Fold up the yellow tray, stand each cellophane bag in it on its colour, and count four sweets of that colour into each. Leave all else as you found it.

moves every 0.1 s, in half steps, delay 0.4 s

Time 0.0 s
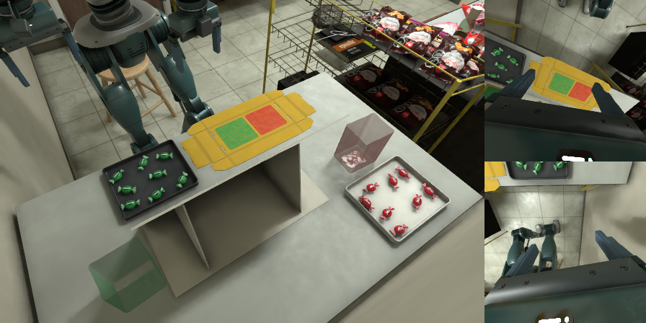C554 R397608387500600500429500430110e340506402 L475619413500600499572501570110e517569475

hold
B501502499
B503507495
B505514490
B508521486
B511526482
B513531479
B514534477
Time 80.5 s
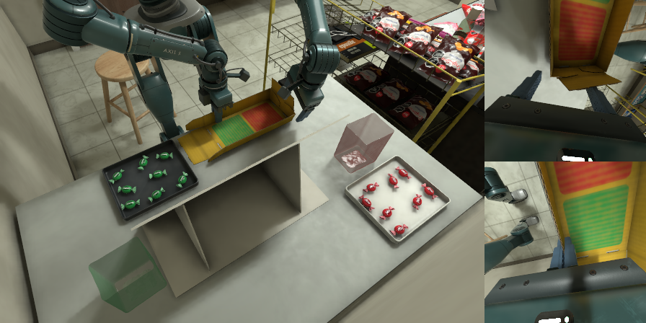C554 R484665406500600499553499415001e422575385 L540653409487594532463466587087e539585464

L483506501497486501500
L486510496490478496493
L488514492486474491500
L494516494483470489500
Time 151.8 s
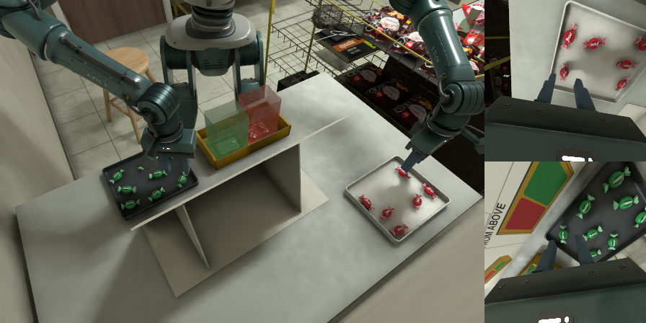C554 R463653351500600500400500506036e401568380 L609654355500600500419500442035e602581428

L502514501500500500496
hold
L498500499500500500496
L498500499
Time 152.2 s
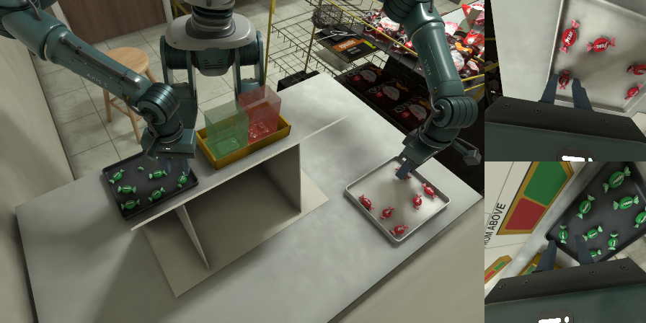C554 R463653351500600500400500506036e401568380 L609664356500600500417500444028e599585427

L500500500500500500496
L500496500
L496470502500500500496
L488440504
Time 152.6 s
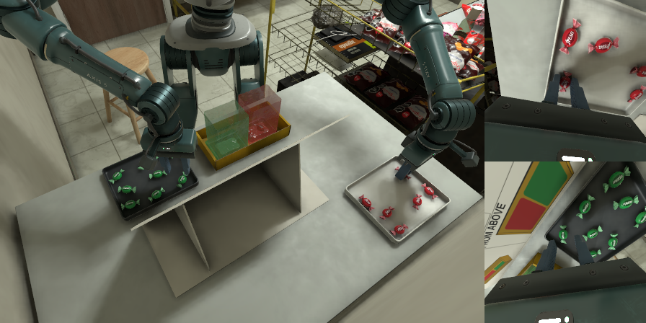C554 R463653351500600500400500506036e401568380 L609664356500600500417500444020e599585426

L458432518500500500505
L422442533
L396456545
L382462548
L376464549
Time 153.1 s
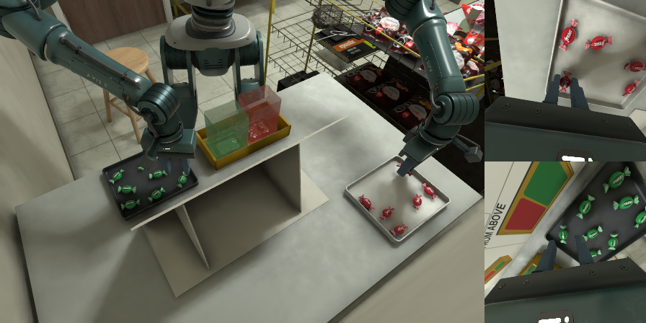C554 R463653351500600500400500506036e401568380 L607656356500600500417500444020e603581430

L375464551
L375466551e500490496
L375466551
L375466551
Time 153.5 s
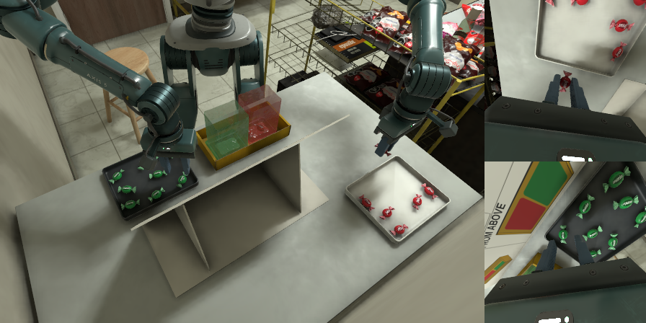C554 R463653351500600500400500506036e401568380 L585647365500600499417500444020e607578437

L374466550503500499500
L375464548
L376464549
L376464549
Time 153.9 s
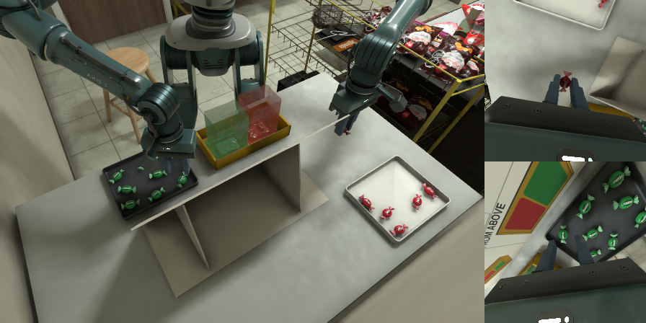C554 R463653351500600500400500506036e401568380 L559639376500600499417500444020e606577434

L382470548500500500500e442502423
L404492539
L430522529
L462564516
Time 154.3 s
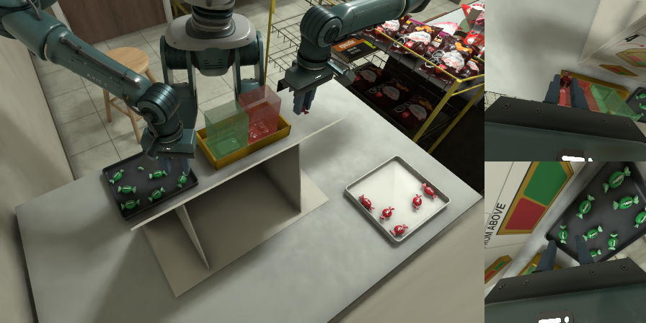C554 R463653351500600500400500506036e401568380 L533631386500600500417500444020e597579421

L485594505
L500604500
L503592499499500502512
L501562498
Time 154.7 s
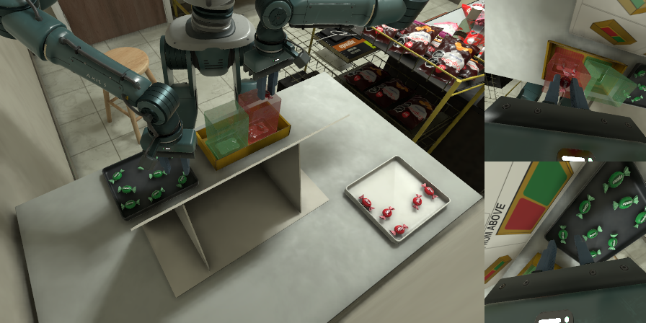C554 R463653351500600500400500506036e401568380 L515632394500600500417500444020e587583411

L500532500
L500510500
hold
hold
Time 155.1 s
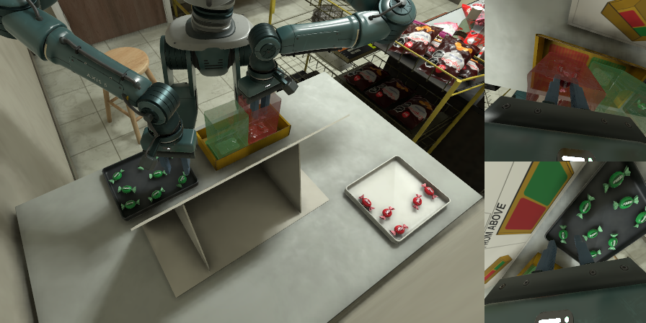C554 R463653351500600500400500506036e401568380 L514652394500600500417500444026e587592414

L500500500
hold
hold
L500466500
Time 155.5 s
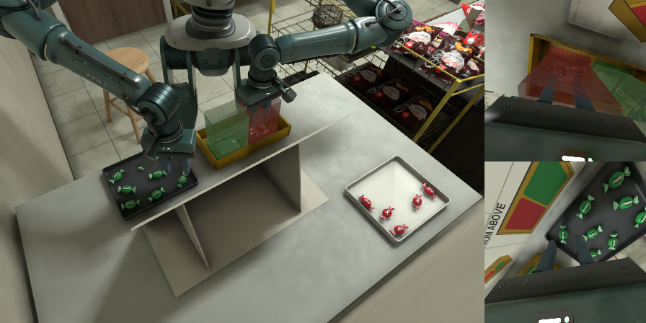C554 R463653351500600500400500506036e401568380 L514654394500600500417500444032e587592415

L500428500
L501392498e505448482
L507380497501498498521e507436481
L532398483501486498500e524446503
